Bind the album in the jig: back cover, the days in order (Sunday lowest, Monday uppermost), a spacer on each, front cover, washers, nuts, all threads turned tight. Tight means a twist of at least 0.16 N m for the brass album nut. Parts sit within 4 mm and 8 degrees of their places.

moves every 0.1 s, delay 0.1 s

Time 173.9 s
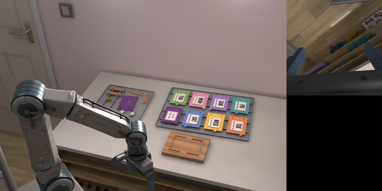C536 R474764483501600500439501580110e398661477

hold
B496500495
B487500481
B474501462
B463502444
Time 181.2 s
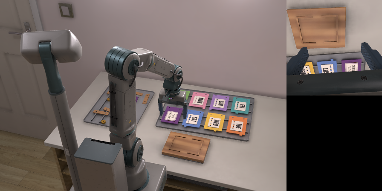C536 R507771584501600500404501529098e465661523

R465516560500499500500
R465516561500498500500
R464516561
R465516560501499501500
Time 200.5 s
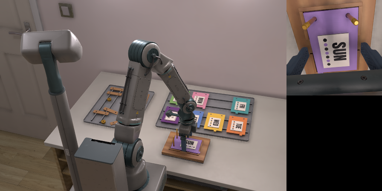C536 R525808578502600500534499594097e481674559

R485459510501496501500
R471470521501493502500
R457484532500489502500
R449495538500487502500
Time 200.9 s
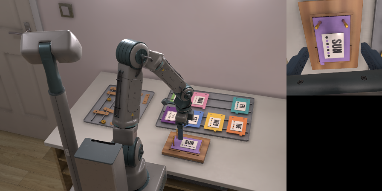C536 R519792582501600501530499596097e471667547

R444501541500486503500
R444503541501486504460
R445507541501486504460
R446511540501486503460
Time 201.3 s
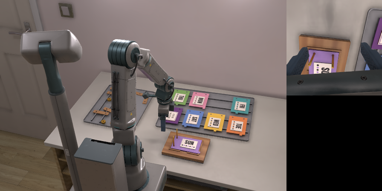C536 R497791596497600501511500599097e464667548

R446516540500486503462
R446519540500487503500
R447521539500487504500
R448521538500487504500
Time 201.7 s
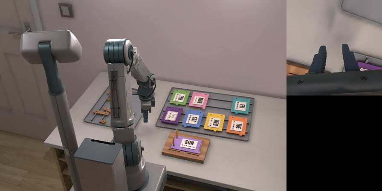C536 R474797611493600499492500600029e458671558

R449521537500487504500
R451522536500487503500
R458521531500489502500
R466519525500492502500
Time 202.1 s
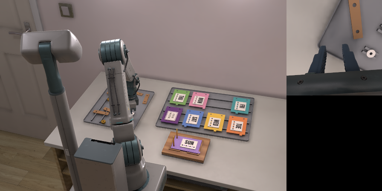C536 R452806624489599497474500597029e451679571

R477515517500495502500
R486510511500496501500
R494505505
hold
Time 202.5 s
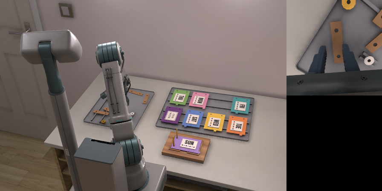C536 R440812631487599495465501594029e446685578

hold
hold
hold
R499506501
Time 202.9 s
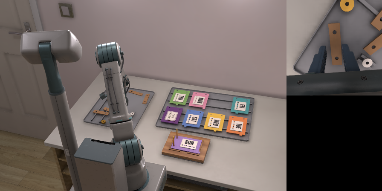C536 R440813631487599495465500594029e446686579

R499511502
R499513502
R500510501
R499506500
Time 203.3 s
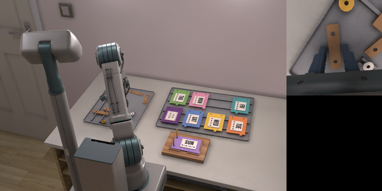C536 R440817632487599495465500594029e446688581

hold
hold
R500501500500500501490
hold
hold
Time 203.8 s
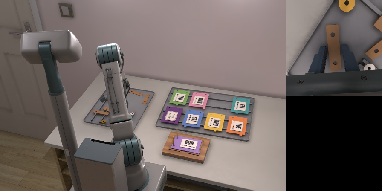C536 R439818632487599495465500594029e446689582

hold
hold
hold
R500490500500501500500
R501479499500502500500
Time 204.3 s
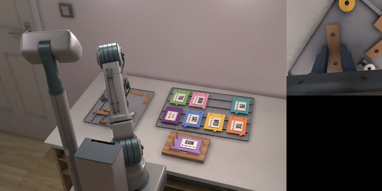C536 R439818632486599495465500594022e446689582

R507468494500508500500
R514464488500516500500
R525463479500528500500
R533464472500538500500e503471459
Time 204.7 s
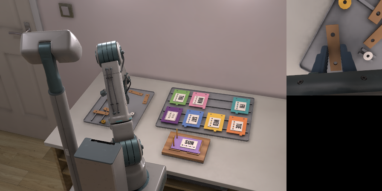C536 R442807630486599497475500597022e447682574

R539468467499544500500
R539473466499545500500
R540480467499545499500
R540486467499545499500
